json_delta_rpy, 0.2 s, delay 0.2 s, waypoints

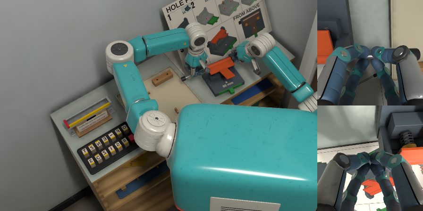R 573 33 74, 44 38 -82, 11 88 46, 5, tips 0 -9 123, 8 0 123, 0 9 123, -9 0 123. L 478 190 74, 0 1 -100, -97 23 0, 9, tips 0 11 122, 11 0 123, 0 -11 123, -11 0 123. Base. Camera -569 79 1415, 54 15 -83, 14 -99 -9

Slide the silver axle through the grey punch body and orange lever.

{"right": {"position": {"x": -0.1, "y": 0.6, "z": 0.4}, "rotation": {"roll": 0.1, "pitch": -0.1, "yaw": -0.9}, "grip": 0.03, "thumb": {"thumb_x": 0.0, "thumb_y": 0.6, "thumb_z": -0.3}, "index": {"index_x": 0.5, "index_y": 0.0, "index_z": 0.2}, "middle": {"middle_x": 0.0, "middle_y": -0.7, "middle_z": -0.1}, "ring": {"ring_x": 0.6, "ring_y": 0.0, "ring_z": 0.0}}, "left": {"position": {"x": 2.3, "y": -5.0, "z": 0.7}, "rotation": {"roll": 0.1, "pitch": 0.0, "yaw": -0.1}, "grip": 0.00, "thumb": {"thumb_x": 0.0, "thumb_y": -1.0, "thumb_z": 0.0}, "index": {"index_x": -1.0, "index_y": 0.0, "index_z": 0.0}, "middle": {"middle_x": 0.0, "middle_y": 1.0, "middle_z": 0.0}, "ring": {"ring_x": 0.0, "ring_y": 0.0, "ring_z": 1.0}}}
